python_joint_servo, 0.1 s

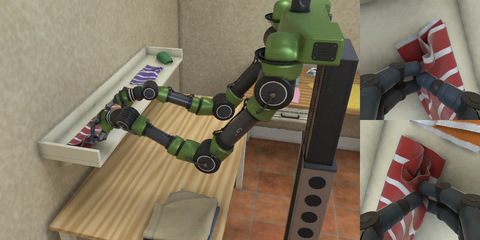R joints -16 31 81 3 -36 158, 809 -36 375, 63 -1 -78, -68 -47 -55, 0, tips 0 -5 142, 12 8 144, -12 8 144. L joints -3 27 87 23 -41 141, 805 155 375, 63 -1 -78, 68 -47 56, 0, tips 0 5 141, 12 -7 144, -12 -4 144. Torso joints 777. Base. Camera 94 1237 1182, 25 -82 -51, -96 -27 -2
right.servo_j([-0.277, 0.541, 1.415, 0.061, -0.623, 2.765])
right.gripper.move(0.000)
right.move_thumb(0.000, -0.005, 0.142)
right.move_index(0.012, 0.008, 0.144)
right.move_middle(-0.012, 0.008, 0.144)
left.servo_j([-0.059, 0.476, 1.524, 0.398, -0.712, 2.462])
left.gripper.move(0.000)
left.move_thumb(0.000, 0.005, 0.141)
left.move_index(0.012, -0.007, 0.144)
left.move_middle(-0.012, -0.004, 0.144)
torso.move(0.777)
base.move(0.000, 0.000, 0.000)

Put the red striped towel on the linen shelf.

right.servo_j([-0.278, 0.512, 1.428, 0.065, -0.595, 2.763])
right.move_thumb(0.000, 0.011, 0.133)
right.move_index(0.012, -0.007, 0.137)
right.move_middle(-0.012, -0.005, 0.138)
left.servo_j([-0.062, 0.450, 1.534, 0.403, -0.691, 2.450])
left.move_thumb(0.000, -0.009, 0.133)
left.move_index(0.012, 0.008, 0.137)
left.move_middle(-0.012, 0.007, 0.138)
